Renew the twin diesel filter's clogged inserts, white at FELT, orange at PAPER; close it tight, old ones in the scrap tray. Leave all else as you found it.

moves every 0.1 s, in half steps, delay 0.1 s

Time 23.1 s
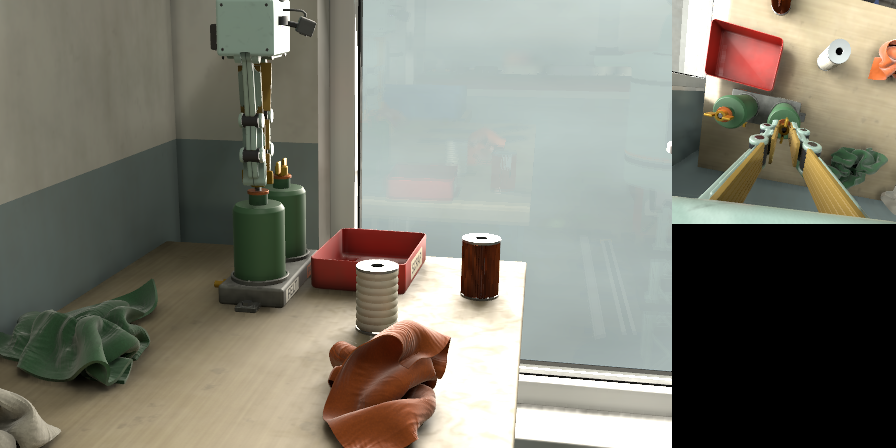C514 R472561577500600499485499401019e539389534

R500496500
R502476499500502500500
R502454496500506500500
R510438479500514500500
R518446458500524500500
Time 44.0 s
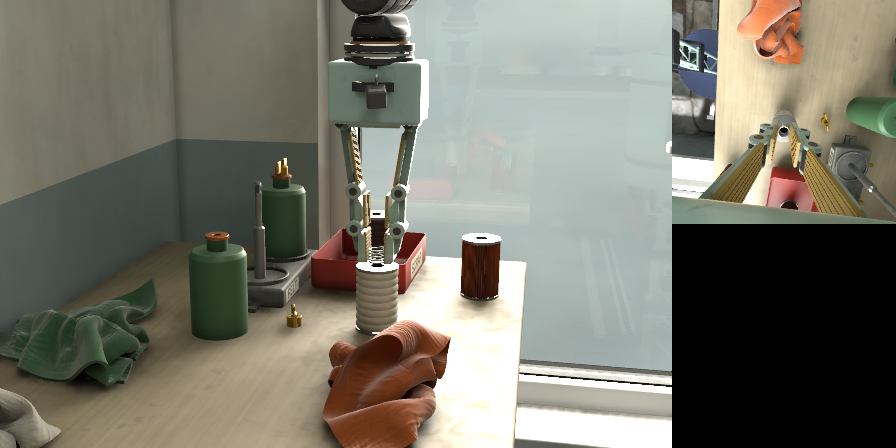C514 R515580541500600499403500524021e542381526

hold
hold
R500500500500500500540
R500502500500500500540
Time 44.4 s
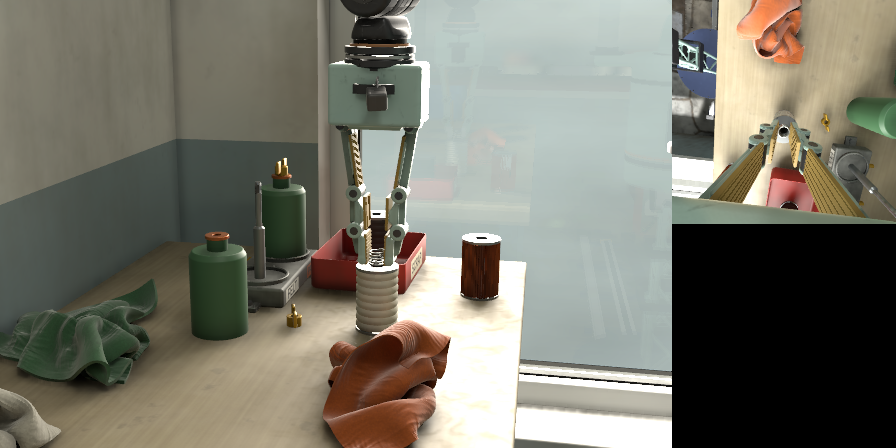C514 R515580541500600499403500524021e541382526

R500500500500500500540
R500500500500500500540
hold
hold
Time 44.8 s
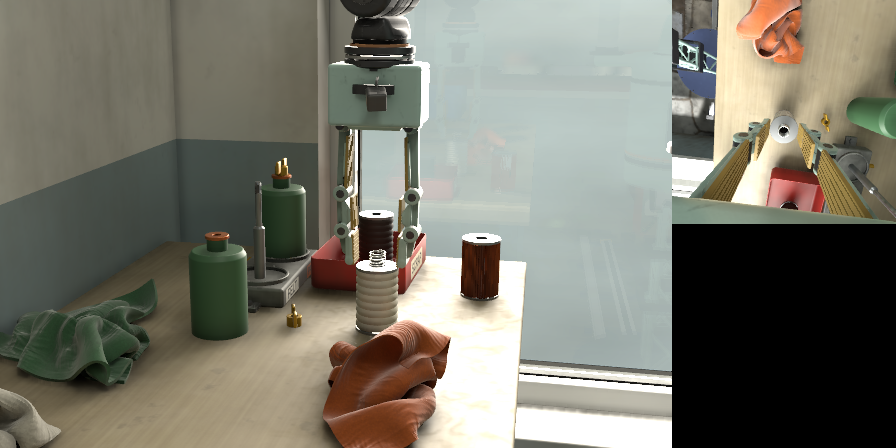C514 R515581541500600499403500524063e541382526

R501504502500500500512
R501520502
R499538503
R498542501
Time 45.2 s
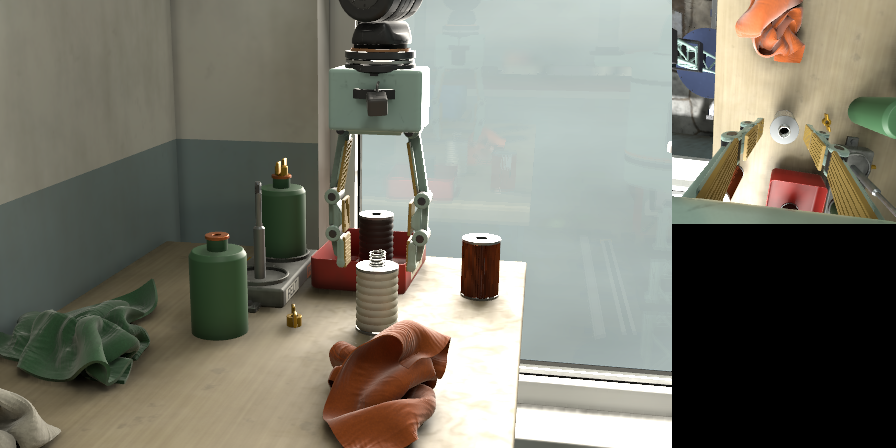C514 R515583541500600499403500524080e540383527

R500534500
R502518499
R500506500
hold
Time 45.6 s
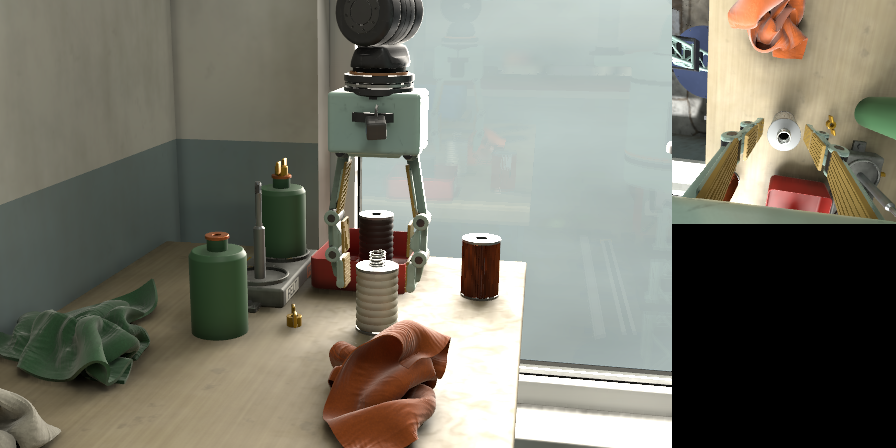C514 R515589541500600499403500524080e536389529

hold
R500500500500500500474
R500500500
hold
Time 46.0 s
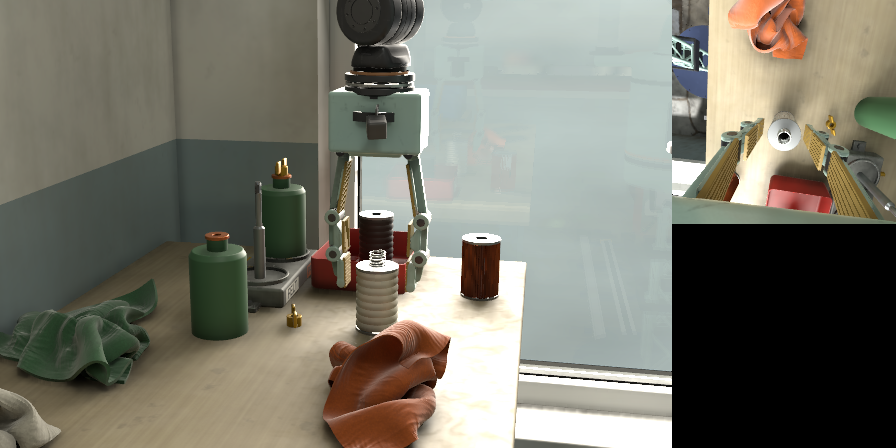C514 R515589541500600499403500524074e536389529

hold
hold
hold
R500496500500500500495
R497476502
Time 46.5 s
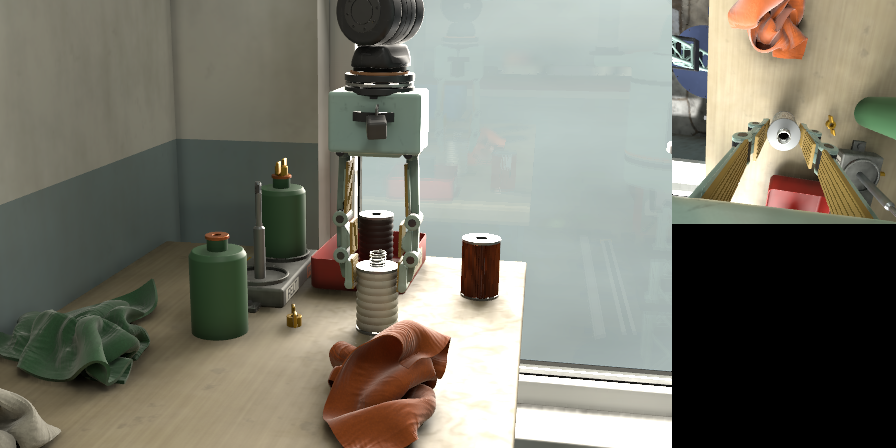C514 R515589541500600499403500524057e536389529

R491452508
R475432523
R454424539
R439420549
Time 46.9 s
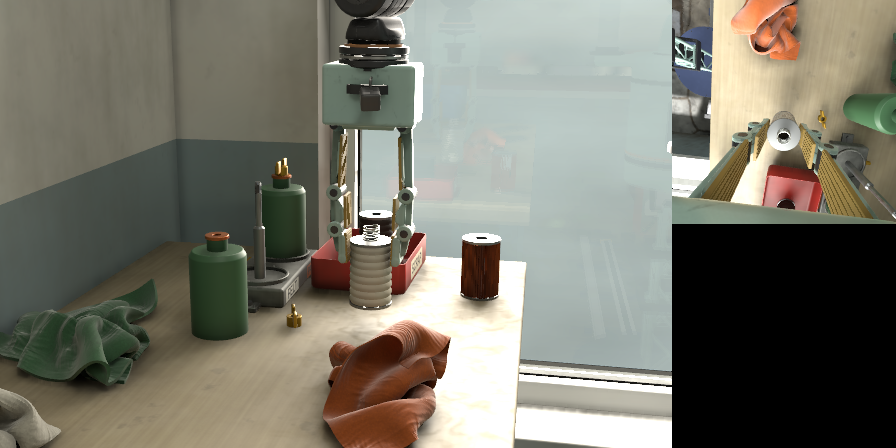C514 R511579544499600500403500524057e541383527

R438420552
R438422552
R438422552
R438420552
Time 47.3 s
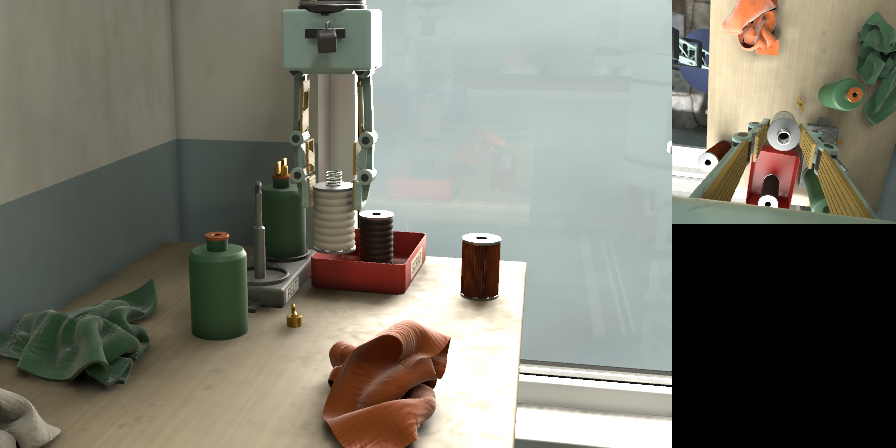C514 R498562555501600499403501524057e547376525

R438422552
R438426552
R438432552
R436456555
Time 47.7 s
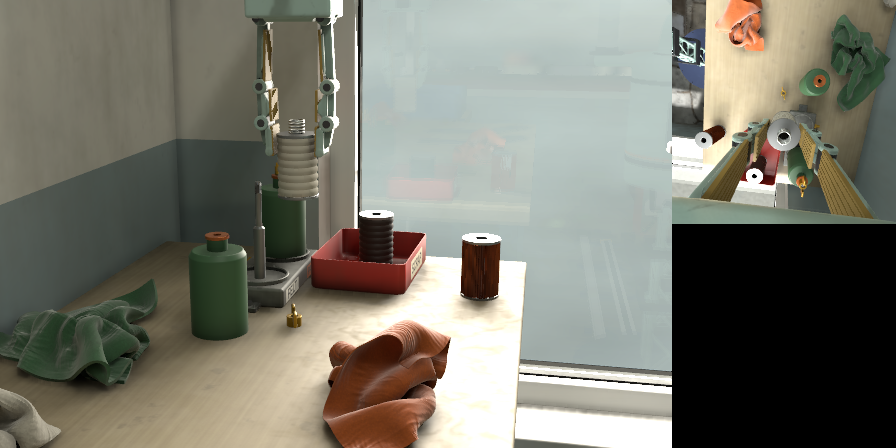C514 R486546565501600499403501524057e551373524

R433482555
R444500546
R463502531
R481500515
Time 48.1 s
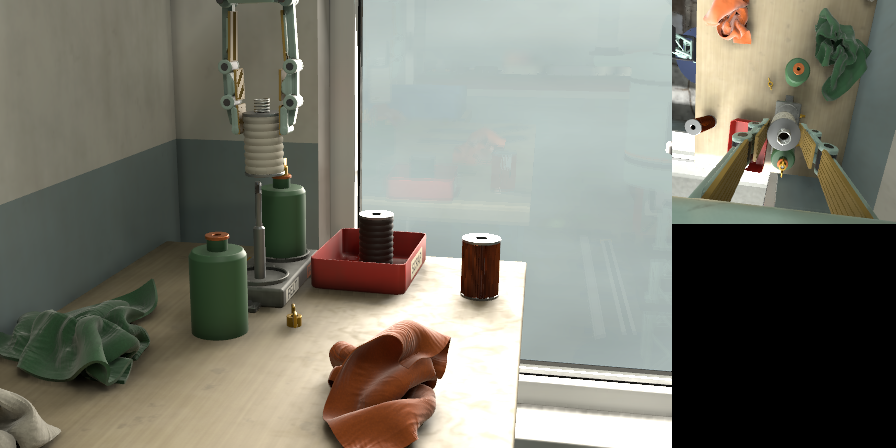C514 R474541575502600498403502524057e547378528

R493502504
hold
R502500499
hold
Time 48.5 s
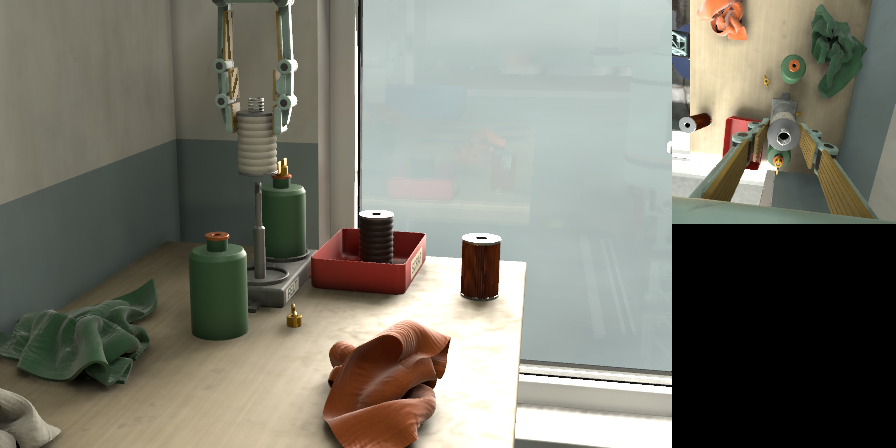C514 R472542577500600499403500524057e546379529

hold
hold
R499502498
hold
R500500500
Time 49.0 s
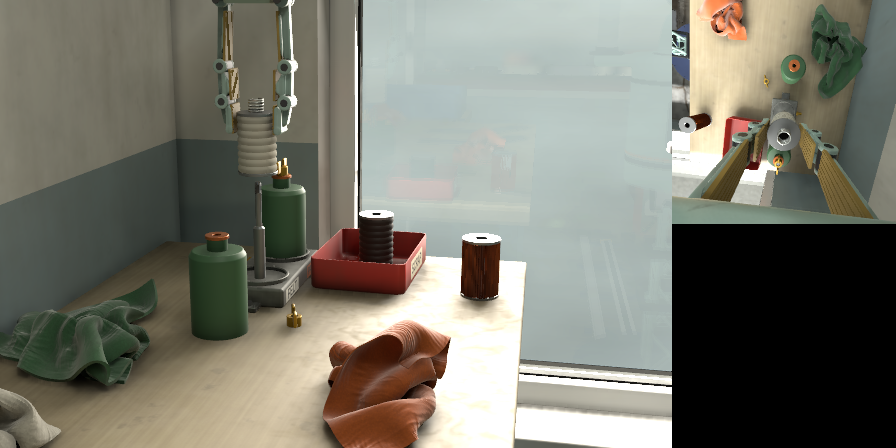C514 R472542576500600499403500524057e546379529

hold
hold
R500520500
R500540500
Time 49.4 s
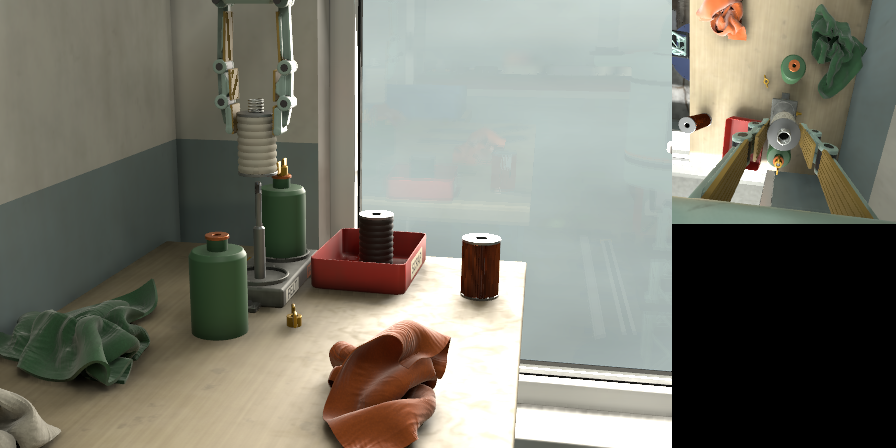C514 R472542577500600499403500524057e546379529

R498560501
R501566502
R501572502
R501572502
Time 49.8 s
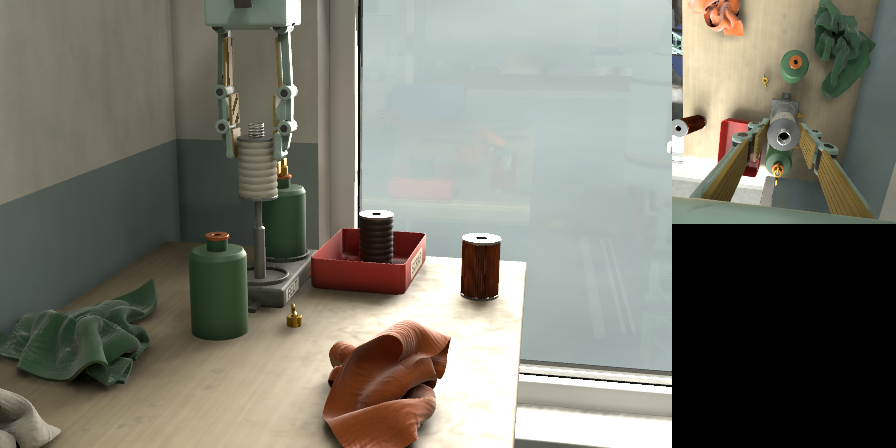C514 R472553577501600499403501524057e542385532

R500570500
R500570500
R500572500
R501568497
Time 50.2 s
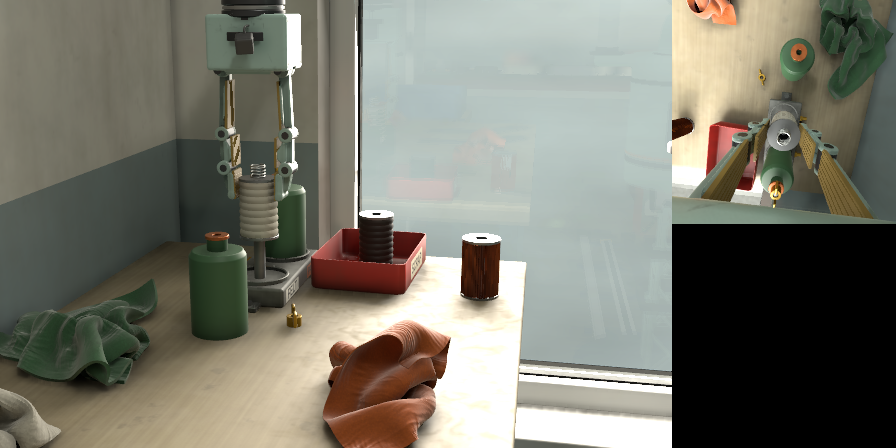C514 R472568577500600499403501524057e536394536

R501558497
R501544497
R500526500
R500514500
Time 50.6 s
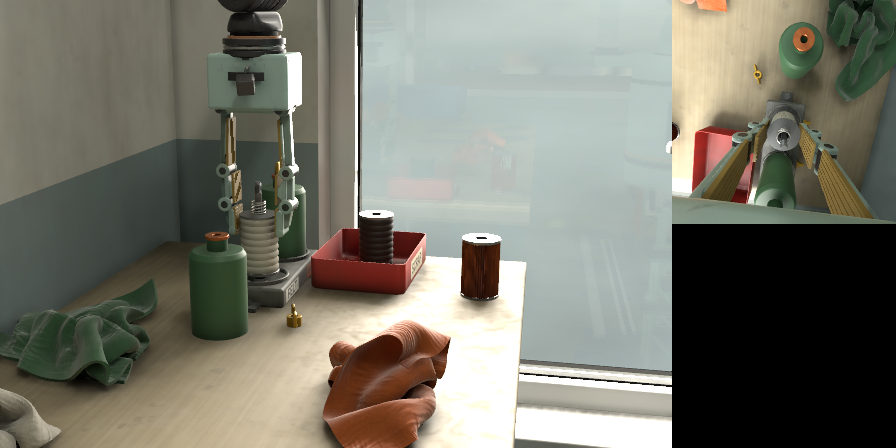C514 R472580576500600499403500524057e531401538

hold
hold
R500504500500500500512
hold
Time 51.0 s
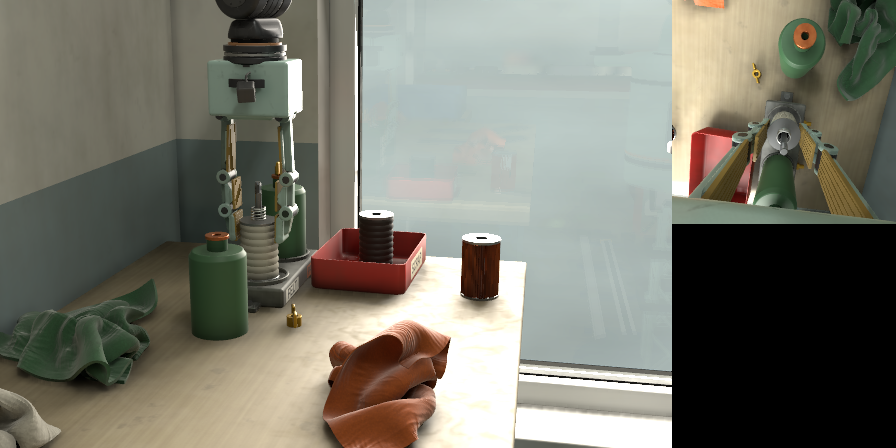C514 R472582576500600499403500524057e531402539

hold
hold
hold
hold
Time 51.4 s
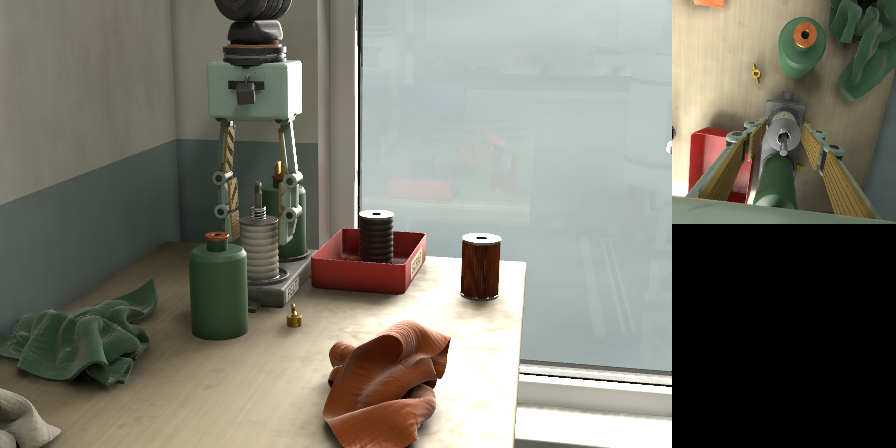C514 R472582576500600499403500524069e531403539

R500486500500500500531
R500460500
R498432497
R495416489
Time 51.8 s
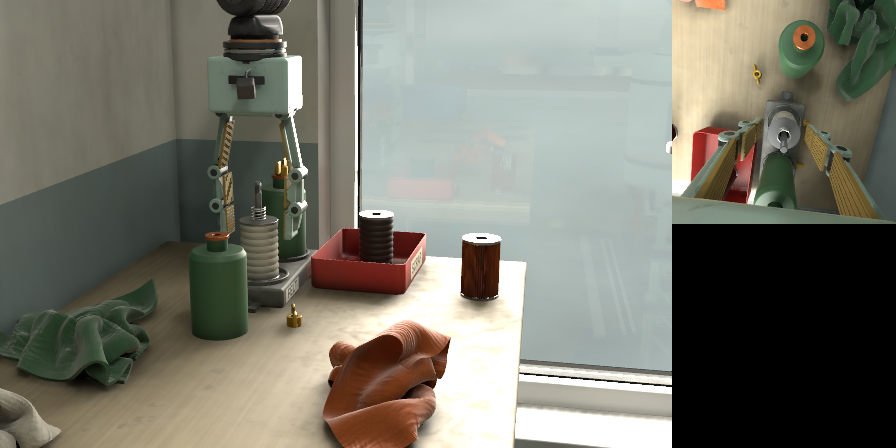C514 R472579576500600499403500524092e532400538

R490426466
R481454436
R472486411
R468506399
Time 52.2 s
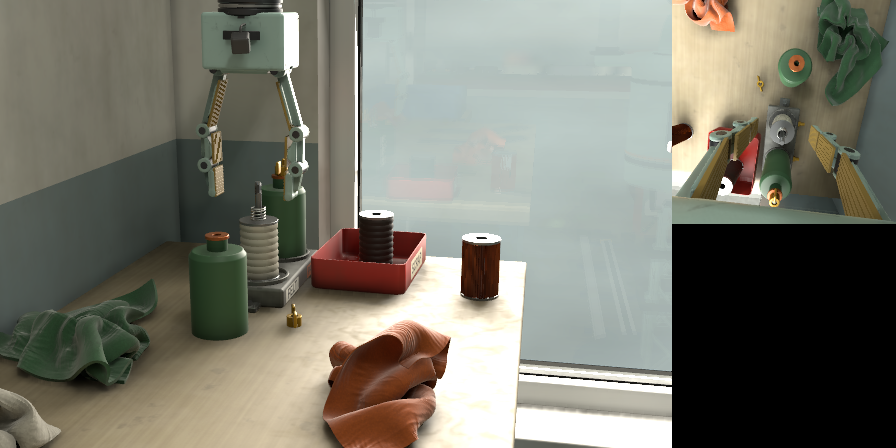C514 R470564570499600500403499524100e536390530

R468514399
R470514401
R473514417
R482510443
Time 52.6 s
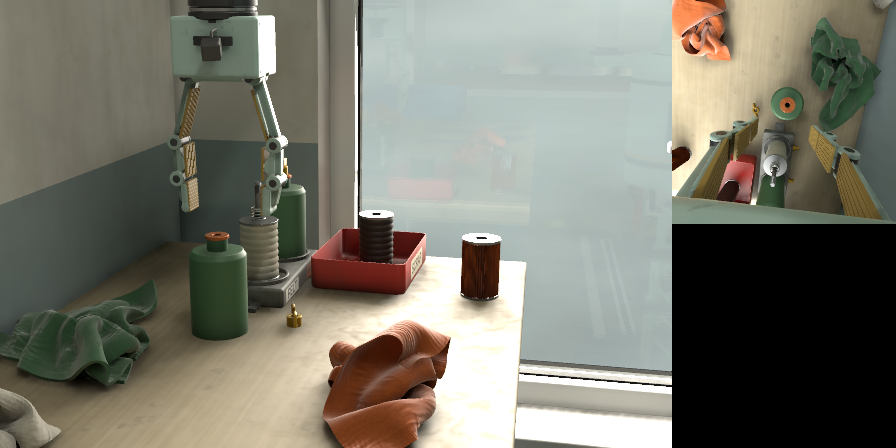C514 R464566549500600500403500524100e530389518

R489506469
R497502488
hold
hold
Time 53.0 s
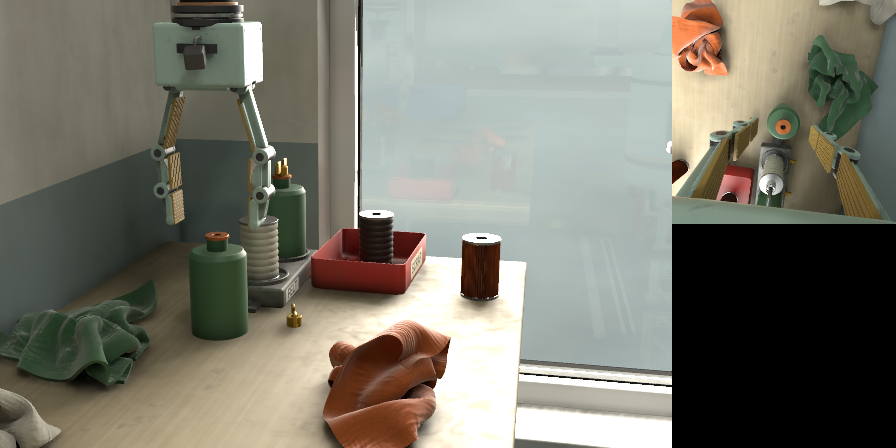C514 R461568541500600500403500524100e527390513

hold
hold
R500522500
R500544500
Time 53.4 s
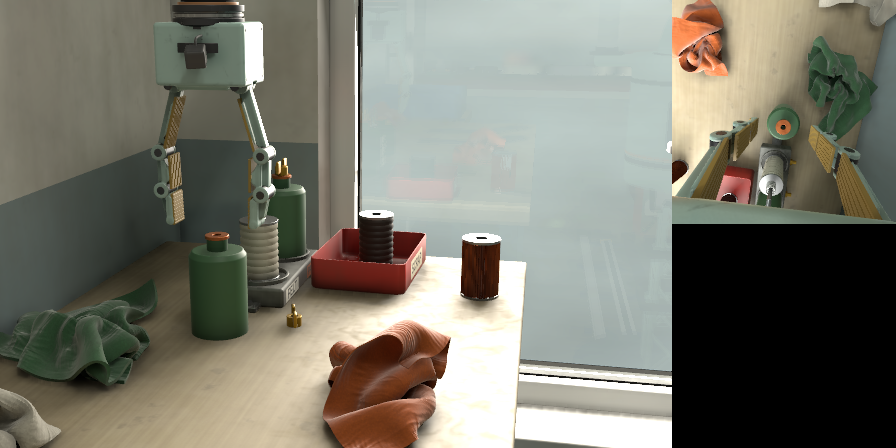C514 R461568541500600500403500524100e527390513

R500568500
R500570500
R502560499
R498542501
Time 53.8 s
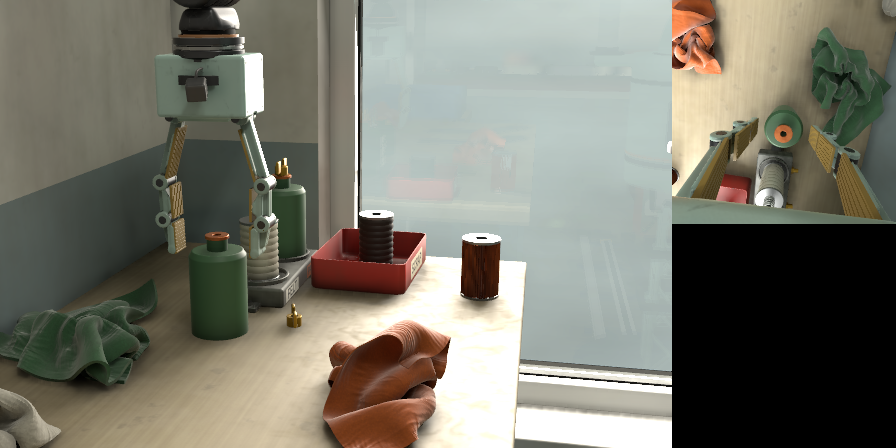C514 R461579541501600499403501524100e522398516

R500518500
hold
hold
hold
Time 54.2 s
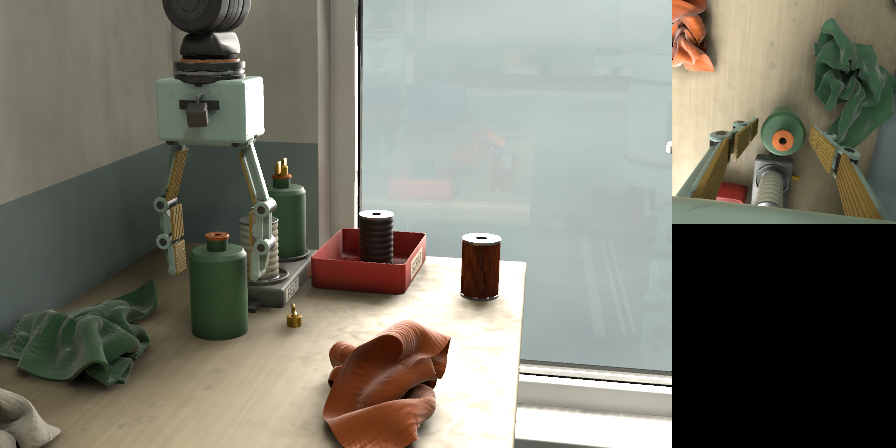C514 R461585541500600499403501524100e520401516

hold
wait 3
R500498500
hold
hold
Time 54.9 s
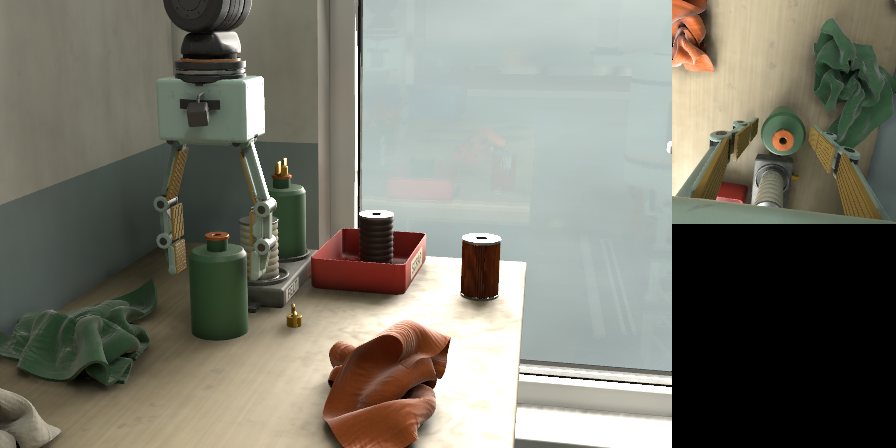C514 R461585541500600499403500524100e520401516

hold
R500500500500500500460
R500500500500500500460
R500500500500500500460
R500500500500500500460
R500500500500500500460
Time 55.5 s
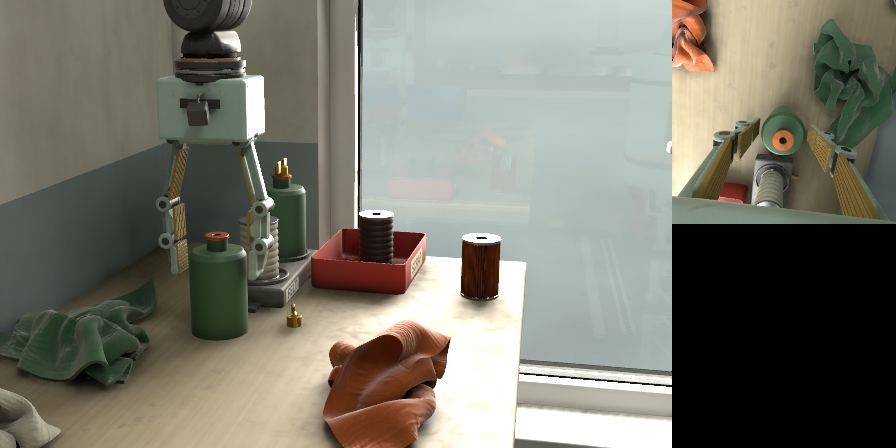C514 R461585541500600499403500524087e520401516

R500500500500500500460
R500500500500500500490
R500500500500500500490
R501488502500500500490
R500468504
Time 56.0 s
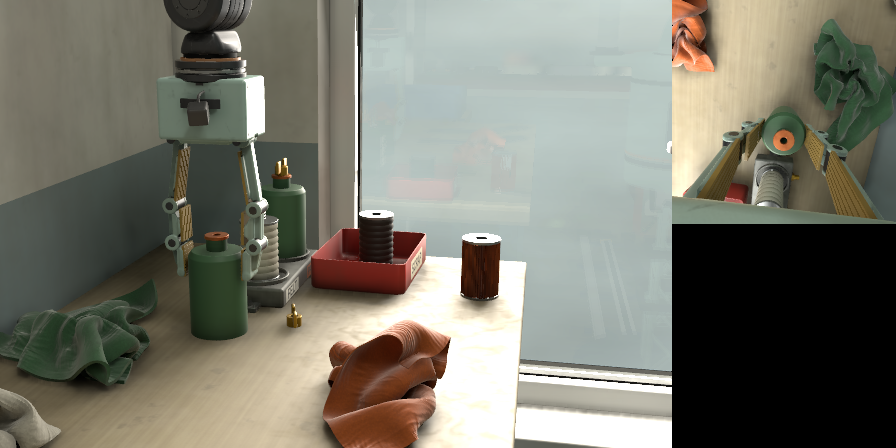C514 R461585541500600499403500524076e520401516

R503440512
R506416525
R513406535
R513404542
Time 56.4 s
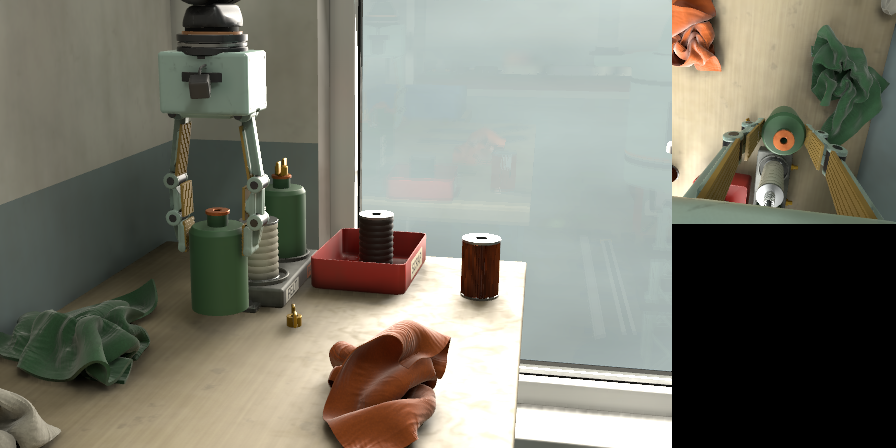C514 R462574543500600500403500524076e525394516

R514406544
R514406544
R514406544
R513408542
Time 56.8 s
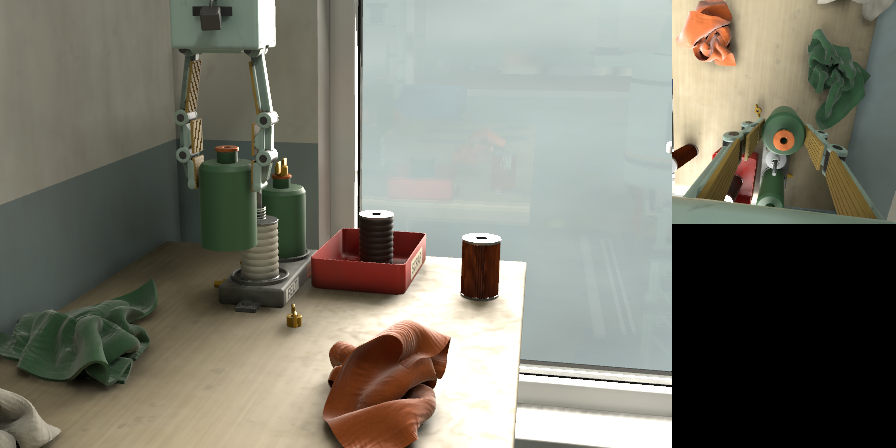C514 R465555552500600499403500524076e536382518

R514420548
R518436557
R521464570
R524488578
